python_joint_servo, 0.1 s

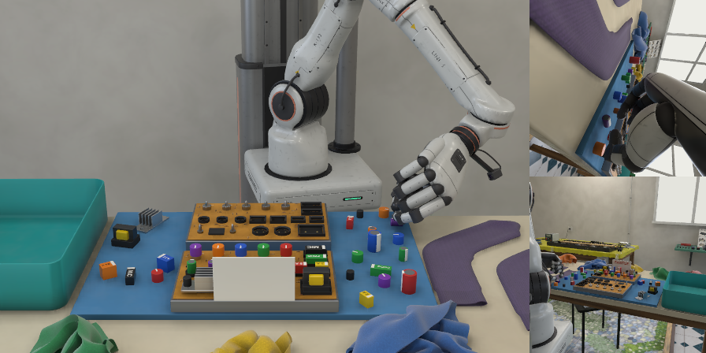R joints -39 22 112 -90 96 39, 512 83 40, -23 -79 -57, 96 -29 0, 11, tips 24 43 154, 25 90 156, 9 61 105, -14 57 94, -30 56 85. Torso joints 363. Base. Camera 1850 -422 684, -91 17 -37, 19 98 -1
arm.servo_j([-0.685, 0.382, 1.957, -1.579, 1.674, 0.672])
arm.gripper.move(0.011)
arm.move_thumb(0.024, 0.043, 0.154)
arm.move_index(0.025, 0.090, 0.156)
arm.move_middle(0.009, 0.061, 0.105)
arm.move_ring(-0.014, 0.057, 0.094)
arm.move_little(-0.030, 0.056, 0.085)
torso.move(0.363)
base.move(0.000, 0.000, 0.000)

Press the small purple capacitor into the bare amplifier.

arm.servo_j([-0.689, 0.398, 1.974, -1.581, 1.640, 0.715])
arm.move_index(0.024, 0.090, 0.156)
arm.move_middle(0.009, 0.062, 0.105)
arm.move_ring(-0.014, 0.057, 0.093)
